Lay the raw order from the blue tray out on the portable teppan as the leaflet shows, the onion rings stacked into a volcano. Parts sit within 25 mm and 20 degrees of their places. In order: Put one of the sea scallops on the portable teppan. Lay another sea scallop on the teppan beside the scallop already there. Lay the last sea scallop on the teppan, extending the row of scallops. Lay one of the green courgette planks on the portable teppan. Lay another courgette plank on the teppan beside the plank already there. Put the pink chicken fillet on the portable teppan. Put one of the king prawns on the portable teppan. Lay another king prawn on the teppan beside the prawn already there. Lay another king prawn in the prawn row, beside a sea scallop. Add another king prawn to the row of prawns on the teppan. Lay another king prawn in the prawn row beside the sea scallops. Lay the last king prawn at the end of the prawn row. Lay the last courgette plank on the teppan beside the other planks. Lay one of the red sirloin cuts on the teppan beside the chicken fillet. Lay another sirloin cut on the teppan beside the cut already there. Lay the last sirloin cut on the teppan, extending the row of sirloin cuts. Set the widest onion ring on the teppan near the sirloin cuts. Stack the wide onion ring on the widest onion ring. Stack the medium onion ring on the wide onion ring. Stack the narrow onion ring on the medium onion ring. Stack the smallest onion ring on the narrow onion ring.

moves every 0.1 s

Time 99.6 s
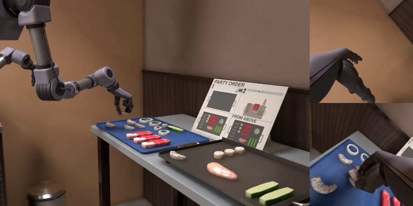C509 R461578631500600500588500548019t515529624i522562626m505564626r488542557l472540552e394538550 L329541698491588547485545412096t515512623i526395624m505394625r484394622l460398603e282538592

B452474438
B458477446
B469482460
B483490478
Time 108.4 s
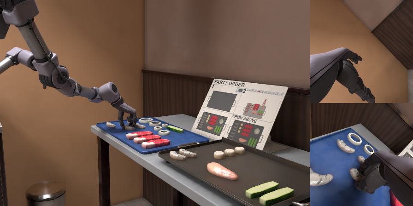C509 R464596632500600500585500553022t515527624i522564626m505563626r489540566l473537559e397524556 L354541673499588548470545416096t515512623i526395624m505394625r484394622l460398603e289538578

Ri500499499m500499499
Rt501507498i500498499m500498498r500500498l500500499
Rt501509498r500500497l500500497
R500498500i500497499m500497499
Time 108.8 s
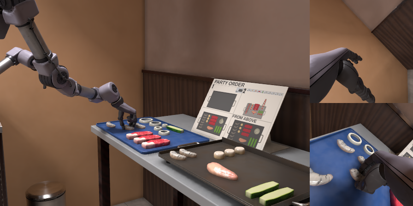C509 R464596632500600500585500553020t515528624i522563625m505563625r489540564l473538558e397524556 L354541673499588548470545416096t515512623i526395624m505394625r484394622l460398603e289539578

R500495500i500496499r500500497l500500497
R500487500t500506499m500496499r500500497l500500498
R500477500l500500498
R500476500r500500497l500501498
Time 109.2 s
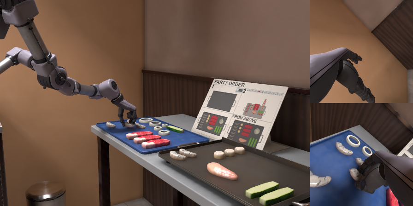C509 R464590631500600500585500553019t515528624i522563625m505562625r489540561l473538555e396525555 L354541673499588548470545416096t515512623i526395624m505394625r484394622l460398603e289538578

R500488500
R500497500
Rm500497499r500501499l500501499
hold
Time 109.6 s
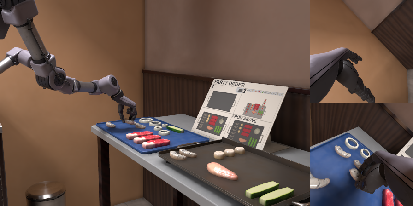C509 R464587631500600500585500553019t515528624i522562625m505562625r488541558l473539553e395525554 L354541673499588548470545416096t515512623i526395624m505394625r484394622l460398603e289538578

R502494498
R505484493r500501499l500501499
R512479483
R519482472
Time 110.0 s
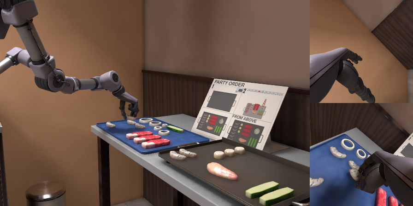C509 R467581627500600500585500553019t515528624i522562625m505562625r488542557l472540552e395527552 L354541673499588548470545416096t515512623i526395624m505394625r484394622l460398603e289538578

R526486462
R529492457
R531495455
R531498456
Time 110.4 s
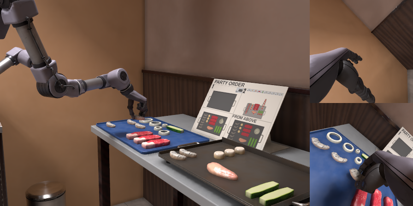C509 R479577608500600500585500553019t515528624i522562625m505562625r488542557l472540552e401532538 L354541673499588548470545416096t515512623i526395624m505394625r484394622l460398603e289538578

R531499455500501500500
R530499456
R531499454
R532498454
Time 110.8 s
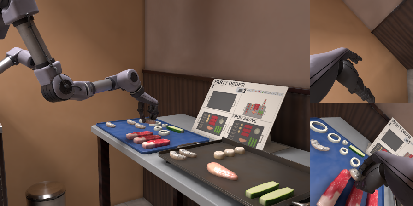C509 R492577589500600500585500552019t515528624i522562625m505562625r488542557l472540552e411533522 L354541673499588548470545416096t515512623i526395624m505394625r484394622l460398603e289538578

R531498456
R531499456
R531499454
R531499454
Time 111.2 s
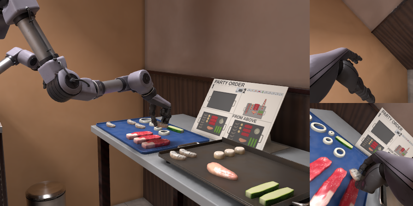C509 R506577569500600500585500552019t515528624i522562625m505562625r488542557l472540552e422528504 L354541673499588548470545416096t515512623i526395624m505394625r484394622l460398603e289538578

R530499456
R530499456
R531499455
R531499455500501500500
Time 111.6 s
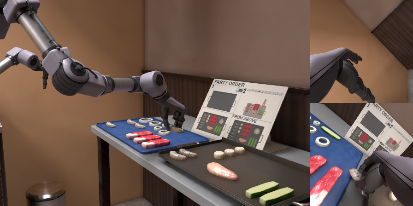C509 R518576550500600500586500552019t515528624i522562625m505562625r488542557l472540552e432520490 L354541673499588548470545416096t515512623i526395624m505394625r484394622l460398603e289538578

R531500454
R531502455
R529506458
R527510461
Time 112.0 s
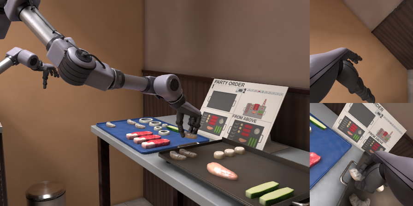C509 R531578531500600500586500551019t515528624i522562625m505562625r488542557l472540552e439511483 L354541673499588548470545416096t515512623i526395624m505394625r484394622l460398603e289538578

R521515469
R515520478
R508522489
R503519497
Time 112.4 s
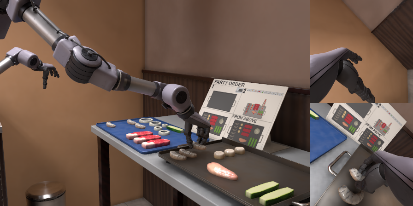C509 R537586523500600501586500551019t515528624i522562625m505562625r488542557l472540552e442510489 L354541673499588548470545416096t515512623i526395624m505394625r484394622l460398603e289538578

R500515500
R500510500
R500506500t501504499i500499499m500499499
R500503500t499500500i500499500m500499500
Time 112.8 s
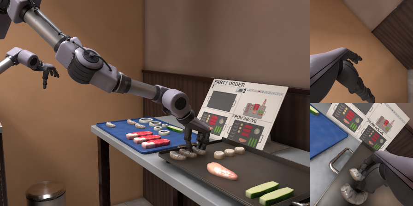C509 R537590523500600500586500551020t515528624i522563625m505563625r488542557l472540552e443511494 L354541673499588548470545416096t515512623i526395624m505394625r484394622l460398603e289538578

Rt500499500i500501500m500501500
R500501500t500499500
R500494500t500499500i500501500m500501500
R500482500t500499500i500502500m500501500
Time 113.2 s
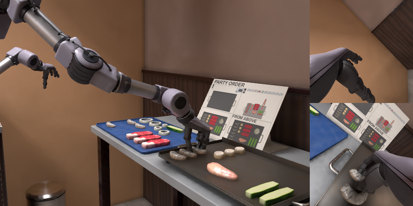C509 R536589523500600500586500551023t515526624i522564625m505564625r488542557l472540552e443511493 L354541673499588548470545416096t515512623i526395624m505394625r484394622l460398603e289539578

R500473499t500496500i500504500m500504500
R501471499t500497500i500505500m500505500r500499502l500499502
R500477500t500499500r500499505l500499504
R500489501r500499505l500499505
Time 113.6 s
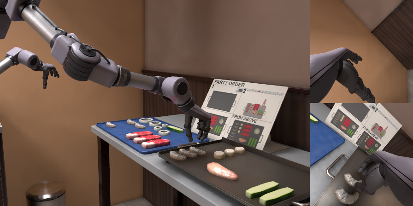C509 R537578523500600500586500551030t515524624i522569625m505569626r489541560l473539555e442508483 L355541673499588548470545416096t515512623i526395624m505394625r484394622l460398603e289538578

Rm500501500r500499506l500499504
R500500501l500499503
Rr500500503l500499502
B504502505
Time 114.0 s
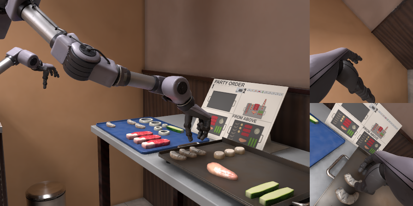C509 R537578523500600500586500551030t515524624i522569625m505569626r489540565l473538559e443507483 L354541673499588548470545416096t515512623i526395624m505394625r484394622l460398603e289538578

B514509518
R500500502l500500501 B526517536
B538525552
B544530561
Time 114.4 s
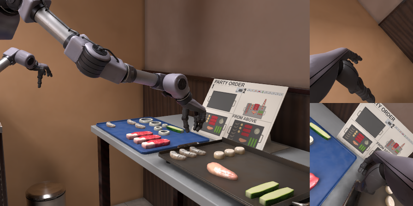C509 R537578562500600500579500561030t515524624i522569625m505569626r489540566l473538560e447507506 L338541689494588547480545413096t515512623i526395624m505394625r484394622l460398603e286539585

B544530561
B539526554
B529519540
B516511522
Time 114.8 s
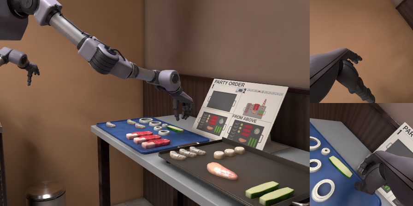C509 R530578610500600500570500572030t515524624i522569625m505569626r489540566l473538560e450507545 L315541708487588546493546411096t515512623i526395624m505394625r484394622l460398603e277538598

hold
hold
hold
hold
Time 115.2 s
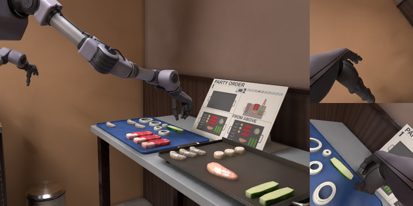C509 R530578610500600500570500572030t515524624i522569625m505569626r489540566l473538560e449507547 L315541707487588546493545411096t515512623i526395624m505394625r484394622l460398603e277538598

hold
hold
hold
hold
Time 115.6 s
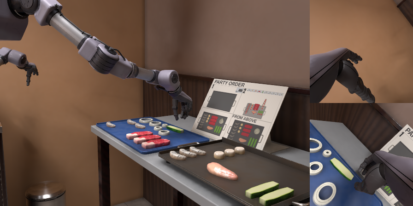C509 R530578610500600500569500572030t515524624i522569625m505569626r489540566l473538560e449507547 L315541707487588546493545411096t515512623i526395624m505394625r484394622l460398603e277538598

R488499504500501500500t500498500i500502500m500502500
R476499508500502500500t500497500i500503500m500503500
R464500511500504500500
R457500514500505500500
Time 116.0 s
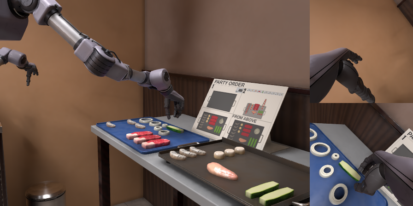C509 R518577614500600500573500569036t515522624i523572625m505572626r489540566l473538560e446509541 L315541707487588546493545411096t515512623i526395624m505394625r484394622l460398603e277539598

R452500516500505500500
R450500517500505501500
R448499518500505501500
R449499518500505500500
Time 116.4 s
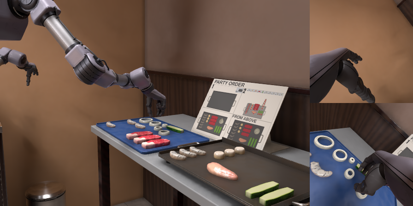C509 R497577622500600500578500563036t515521624i523572625m505572626r489540566l473538560e437516536 L315541707487588546493545411096t515512623i526395624m505394625r484394622l460398603e277539598

R449499517500505500500
R449499517500505501500
R449498518500505501500
R449498518500505501500
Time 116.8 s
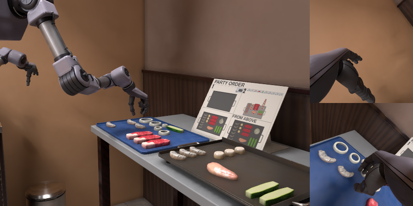C509 R475576629500600500582500557036t515521624i523572625m505572626r489540566l473538560e422528540 L315541707487588546493545411096t515512623i526395624m505394625r484394622l460398603e277539598

R448500518500504500500
R449501517500504500500
R448505518500505500500
R451510517500506501500
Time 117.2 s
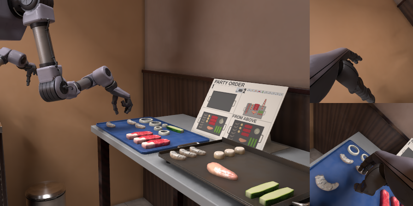C509 R454577637500600500586499551036t515521624i523572625m505572626r489540566l473538560e399537550 L315541707487588546493545411096t515512623i526395624m505394625r484394622l460398603e277539598

R456518515500506501500
R464523512500505500500
R477526508500503500500
R488524504500502500500
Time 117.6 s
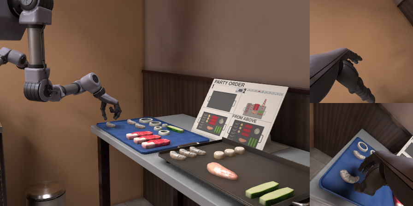C509 R440587641500600500589500545036t515521624i523572625m505572626r489540566l473538560e381539558 L315541707487588546493545411096t515512623i526395624m505394625r484394622l460398603e277538598

R496515501
hold
R501501500
hold
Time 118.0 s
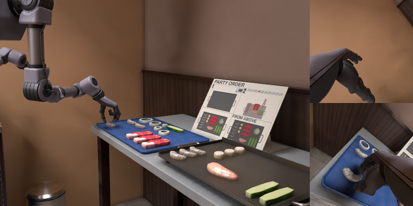C509 R440590642500600500590500544036t515521624i523572625m505572626r489540566l473538560e379538558 L315541707487588546493545411096t515512623i526395624m505394625r484394622l460398603e277538598

R500500501
R496502508500499500500
R493506514500498500500t500503500i500499500m500498500
R494512511t500506500i500495500m500494500
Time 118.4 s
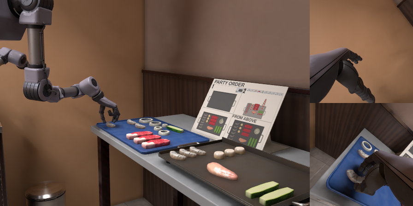C509 R438591645500600500589500546034t515523624i523572625m505571626r489540566l473538560e379538561 L315541708487588546493545411096t515512623i526395624m505394625r484394622l460398603e277538598

R498515504
R500513499t500505500i500495500m500494500
R500507500t500504500i500495500m500494500
R500503500t500504500i500495500m500494500
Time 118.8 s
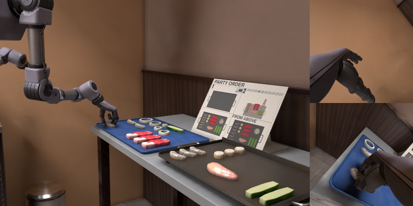C509 R438596646500600500589500546022t515528625i522565625m505564626r489540566l473538560e379538562 L315541707487588546493545411096t515512623i526395624m505394625r484394622l460398603e277538598

Rt500499500i500498500m500497500
Rt501504499m500498499l500500499
Rt501508498i500498499m500498498r500500497l500500497
hold
Rt501509498i500496499m500496499r500500497l500500497
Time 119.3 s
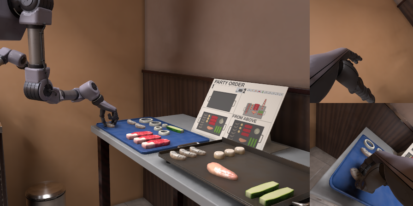C509 R438596645500600500589500546020t515529624i522565625m505563625r489540563l473538557e379538562 L315541707487588546493545411096t515512623i526395624m505394625r484394622l460398603e277538598

R500497500r500500497l500500498
R500492500t500507498l500500498
R500481500m500496498r500500497l500500498
R500471500
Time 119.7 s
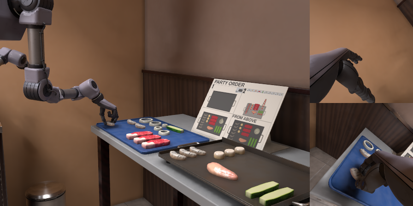C509 R438592645500600500589500546019t515530624i522564625m505562626r489540560l473538555e378538562 L315541707487588546493545411096t515512623i526395624m505394625r484394622l460398603e277539598

R500463501
R500463501r500501498l500501498
R500475500
hold
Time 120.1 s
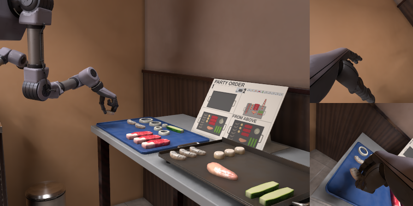C509 R438578646500600501589499546019t515529624i522564625m505562625r488541558l473539553e377538563 L315541707487588546493545411096t515512623i526395624m505394625r484394622l460398603e277538598

hold
hold
hold
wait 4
B499498497
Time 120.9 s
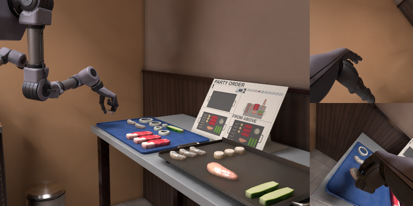C509 R438578645500600500589500546019t515529624i522564625m505562625r488541557l473539552e377538563 L315541707487588546493545411096t515512623i526395624m505394625r484394622l460398603e277538598

B498491487
B496481472
B494471458
B492462446
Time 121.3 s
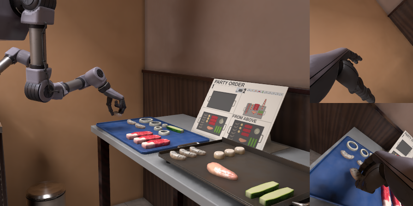C509 R453578630500600500593500537019t515529624i522564625m505562625r488541557l473539552e383538555 L336541703491588547485545412096t515512623i526395624m505394625r484394622l460398603e286538598

R502500498 B491456438
B489452430
B488450426
B488448424
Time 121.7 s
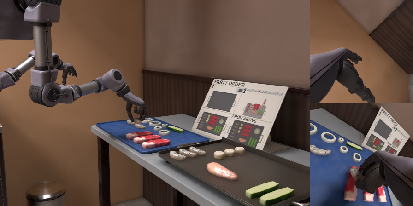C509 R481578590500600500598500518019t514529624i522564625m505562625r488541557l473539552e396538532 L382541686501588548467545417096t515512623i526395624m505394625r484394622l460398603e310538594

B489451429
B489454433
B491460442
B493468453
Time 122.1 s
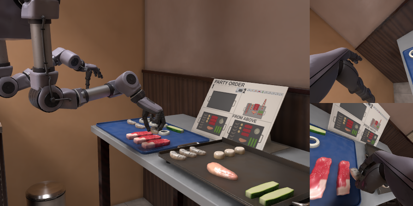C509 R498578550500600500600500499019t514529624i522564625m505562625r488541557l473539552e405538508 L419541663510588547452545425096t515512623i526395624m505394625r484394622l460398603e333539586

B495476465
B497487481
hold
hold
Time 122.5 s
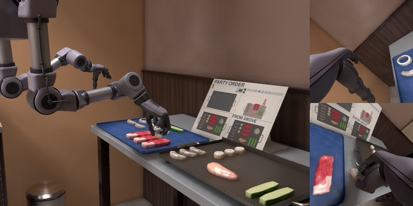C509 R501578539500600500600500494019t514529624i522564625m505562625r488541557l473539552e407538499 L428541656512588546448545428096t515512623i526395624m505394625r484394622l460398603e340539582

hold
hold
hold
hold
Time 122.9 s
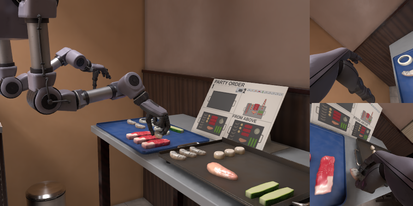C509 R501578539500600500600500494019t514529624i522564625m505562625r488541557l473539552e406538500 L428541656512588546448545428096t515512623i526395624m505394625r484394622l460398603e339538582

R510497498500496500500
R522494495500492500500
R535493492500488500500
R541496491500486500500
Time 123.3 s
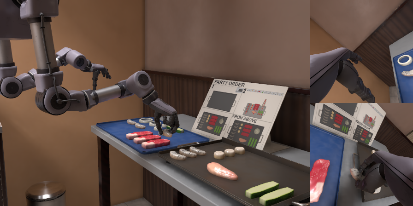C509 R512577537500600500600500507019t514529624i522564625m505562625r488541557l473539552e415538495 L428541656512588546448545428096t515512623i526395624m505394625r484394622l460398603e339538582

R547498489500484500500
R550499489500483500500
R549501489500482499500
R546504490501482499500
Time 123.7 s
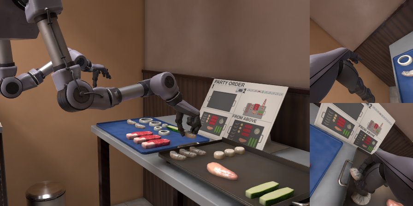C509 R532577532500600500595500532019t514529624i522564625m505562625r488541557l473539552e436534486 L428541656512588546448545428096t515512623i526395624m505394625r484394622l460398603e339538582

R541508491501484500500
R535512492500485500500
R523517495500489499500
R514521497500493499500
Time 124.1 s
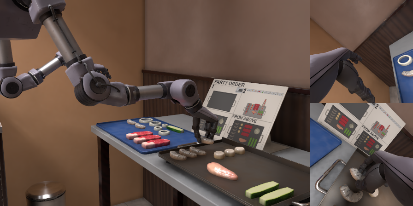C509 R545583529500600500587500549019t514529624i522564625m505562625r488541557l473539552e450528484 L428541656512588546448545428096t515512623i526395624m505394625r484394622l460398603e339538582

R506521499500496500500
R502518500
R500513500
R499508500t501505499i500497499m500498499r500501500l500501500
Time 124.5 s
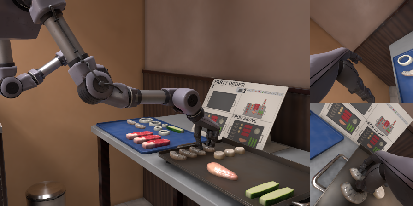C509 R546590529500600500586500552019t514529624i522564625m505562625r488541557l473539552e452528487 L428541656512588546448545428096t515512623i526395624m505394625r484394622l460398603e339538582

R500504500t500502500i500499500m500499500
R500502500t500499500i500501500m500501500r500499500l500499500
R500501500r500499500l500499500
R500498500t500499500i500501500m500501500
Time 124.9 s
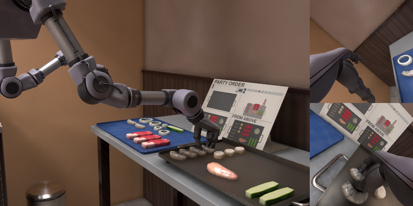C509 R546590529500600500586500552022t514528624i522565625m505564625r488541557l473538552e451528487 L428541656512588546448545428096t515512623i526395624m505394625r484394622l460398603e339538582

R500488500i500501500m500501500
R500477500t500497500i500503500m500503500
R501471500t500497500i500503500m500503500
R500474500i500503500m500504500r500499504l500500503
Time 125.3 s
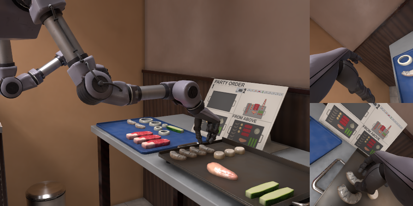C509 R546581529500600500586500551028t514525624i522568625m505567626r488541557l473538552e451527485 L428541656512588546448545428096t515512623i526395624m505394625r484394622l460398603e339538582

R499484500r500499506l500499505
R500494500t501500500r500499506l500499505
R500499500r500500504l500500504
Rr500500503
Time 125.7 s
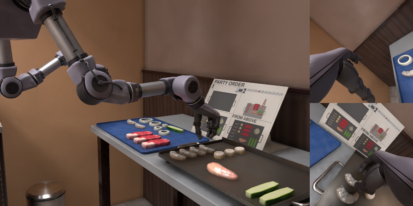C509 R546578529500600500586500552030t515525624i522569625m505569626r489540564l473538558e452527483 L428541656512588546448545428096t515512623i526395624m505394625r484394622l460398603e339538582

B500501501
Rl500500501 B501505509
B502512523
B502521540
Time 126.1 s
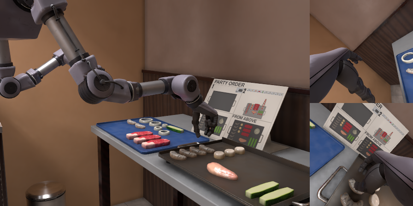C509 R545578539500600500583500555030t515525624i522569625m505569626r489540566l473538559e452527487 L421541661510588547451545425096t515512623i526395624m505394625r484394622l460398603e337539583

B503529554
B503534565
B503536570
B503536570
